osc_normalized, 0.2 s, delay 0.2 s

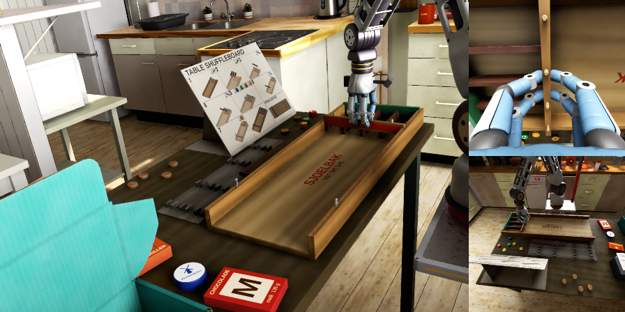R 675 -289 64, 1 0 -100, 2 100 0, 5, tips 19 -10 145, 18 10 146, -18 10 146, -18 -10 145. Base. Camera 227 961 543, 55 -74 -39, -82 -55 -12

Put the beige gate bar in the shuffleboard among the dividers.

[-0.002, -0.004, 0.007, 0.000, 0.000, 0.000, 1.00, -0.001, -0.085, 0.075, 0.000, 0.111, 0.126, 0.000, 0.113, 0.125, 0.000, -0.112, 0.120, 0.000, 0.000, 0.000]
